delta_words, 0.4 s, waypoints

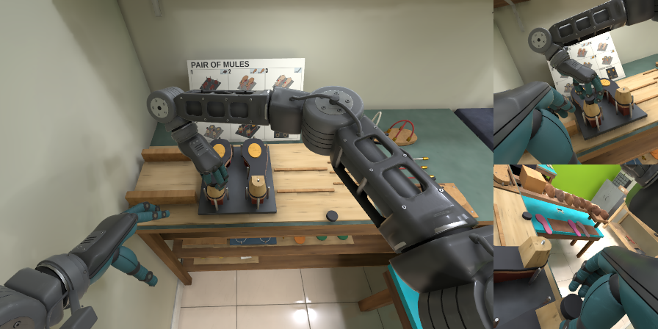R -91 501 368, 3 100 -2, 69 -3 -73, 40, tips 15 19 125, 24 74 126, 6 74 125, -10 41 66. L -166 414 151, 37 91 18, 2 18 -98, 96, tips 15 12 123, 21 -106 124, 4 -106 125, -13 -107 122. Head -46 50. Camera 1521, 0 77 64, 100 0 0

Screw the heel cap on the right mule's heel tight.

R right 0 tipaway 0 close 27t500509500i500489500m500492500r500500500 L right 0 E501500
